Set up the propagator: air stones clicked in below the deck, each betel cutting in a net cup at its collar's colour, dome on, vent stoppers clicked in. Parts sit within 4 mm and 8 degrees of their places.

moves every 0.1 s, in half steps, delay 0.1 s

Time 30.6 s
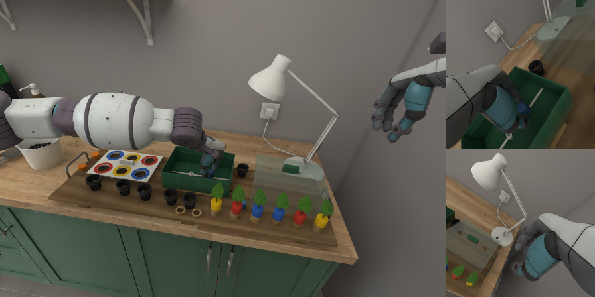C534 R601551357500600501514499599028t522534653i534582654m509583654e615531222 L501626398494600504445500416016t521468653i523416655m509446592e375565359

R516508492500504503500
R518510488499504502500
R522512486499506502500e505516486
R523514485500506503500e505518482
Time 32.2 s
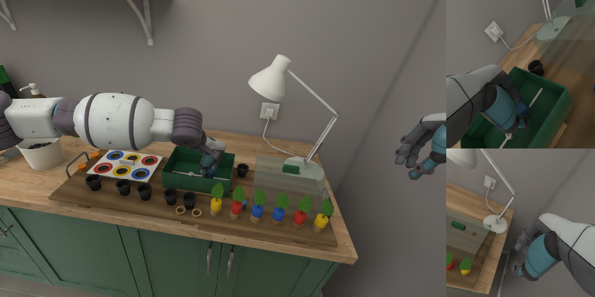C534 R617570347488599502530502595028t522534653i534582654m509583654e621556213 L502626397494600504445500416016t521468653i523416655m509446592e375565359

R499540504499504504500e507544507
R494540508499504504500e507544515
R489540512498502503500e507546517
R484538516498500503500e508550523
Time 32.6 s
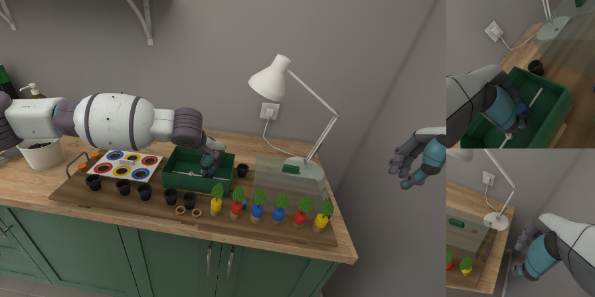C534 R617578348484599502533503594028t522534653i534582654m509583654e623565215 L502626397494600504445500416016t521468653i523416655m509446592e375565359

R479536519499500504500e506544529
R475534524499500504500e505542531
R472532526498498503500e505542535
R466528530e502536538 Le499496502
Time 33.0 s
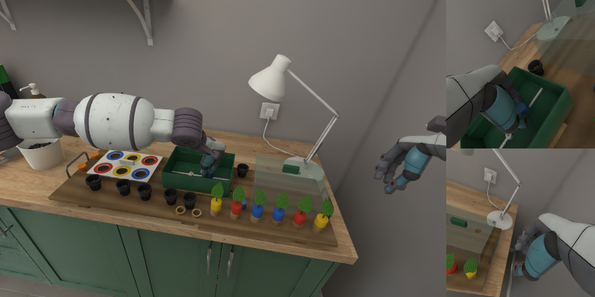C534 R612585352481598501533505594028t522534653i534582654m509583654e624574221 L502626397494600504445500416016t521468653i523416655m509446592e375565359

R463526532499498502500e504530540
R459520534500496500500e502526543
R456518535498496499500e500524544
R456512535500496497500e498520548
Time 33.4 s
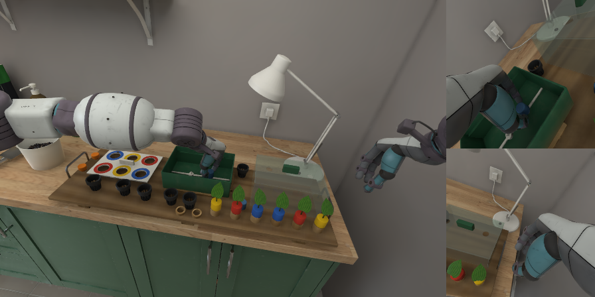C534 R604590359481598500531506595028t522534653i534582654m509583654e624579230 L502626397494600504445500416016t521468653i523416655m509446592e375565359

R453510535500496497500e498514548
R453506535500494497500e497512547
R453502535500494497500e497508547
R451500534501494496500e495502545
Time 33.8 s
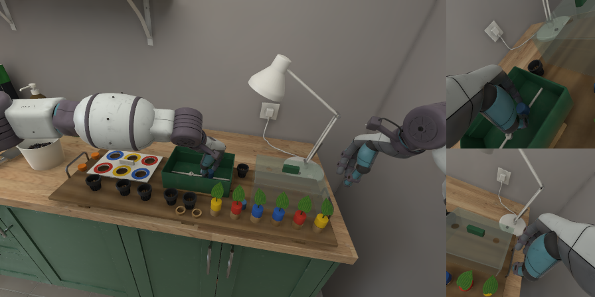C534 R595592366483598498527506596028t522534653i534582654m509583654e623582240 L501626398494600504445500416016t521468653i523416655m509446592e375565359

R451500531501496496500e494500547
R454494531502496494500e493496544
R455494529502496494500e494492540
R456490528502494494500e493490541
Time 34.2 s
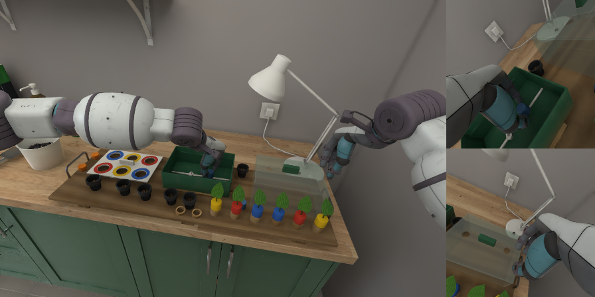C534 R585592373486599498525505597028t522534653i534582654m509583654e622581249 L501626398494600504445500416016t521468653i523416655m509446592e375565359

R458490524500494493500e493490537
R462490522500496493500e493486534
R463488521502496494500e494484530
R466490517502498494500e493490531
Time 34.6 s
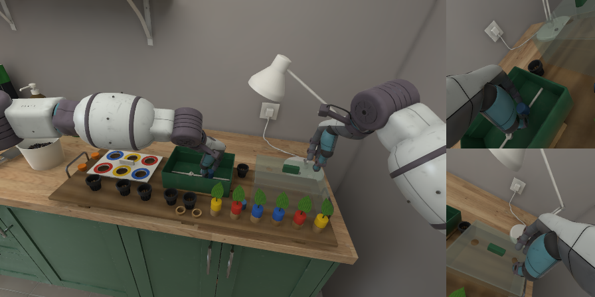C534 R577590378491600498521504598028t522534653i534582654m509583654e620578257 L502626398494600504445500416016t521468653i523416655m509446592e375565359

R468490517502498494500e493488527
R471488516502498494500e494484523
R476488513502498494500e494486523
R479492509502498494500e495490518
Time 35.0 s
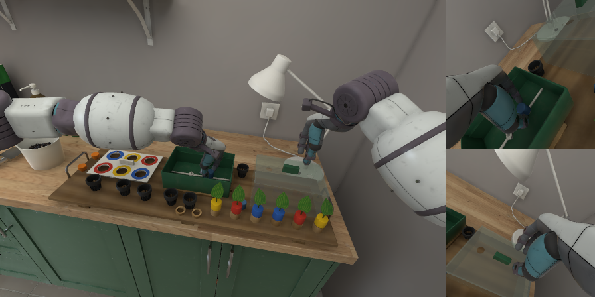C534 R571587381496600499520502598028t522534653i534582654m509583654e619576262 L502626398494600504445500416016t521468653i523416655m509446592e375565359

R481492509501498496500e495492518
R484490508501498496500e496488512
R488498506e496494512
R492494504501498498500e497494508
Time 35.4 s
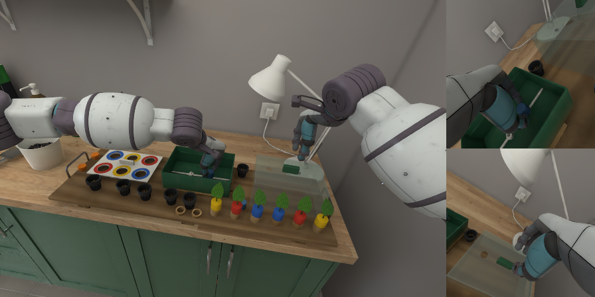C534 R568586383499600499519501598028t522534653i534582654m509583654e618574265 L501627397494600504445500416016t521468653i523416655m509446592e375565360

R494498501e500496500
R497500500501500498500
hold
hold
